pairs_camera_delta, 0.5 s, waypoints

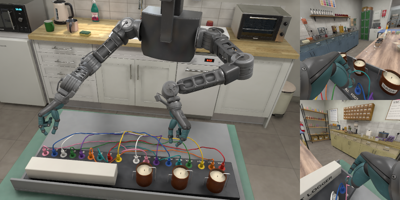R -429 136 1036, 6 99 13, -94 10 -34, 4, tips 15 35 123, 16 63 125, 6 44 73, -10 40 65. L 102 177 1010, -29 94 17, -76 -33 55, 7, tips 15 -31 124, 16 -62 125, 6 -44 74, -10 -40 65. Base. Camera 899, 3 -81 -59

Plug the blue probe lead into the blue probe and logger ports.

R: position x=-1 y=-24 z=-9 rotation rx=+4.3 ry=-5.1 rz=+1.6 grip=+6 thumb thumb_x=+0 thumb_y=-5 thumb_z=+1 index index_x=-1 index_y=+2 index_z=+1 middle middle_x=+0 middle_y=+0 middle_z=+1 ring ring_x=+0 ring_y=+0 ring_z=+0 | L: position x=+5 y=-23 z=-9 rotation rx=+2.5 ry=+5.4 rz=-2.5 grip=+3 thumb thumb_x=+0 thumb_y=+2 thumb_z=+0 index index_x=-1 index_y=-2 index_z=+0 middle middle_x=+0 middle_y=+0 middle_z=+0 ring ring_x=+0 ring_y=+0 ring_z=+0 | base forward=+0 left=+0 turn_left=+0.0
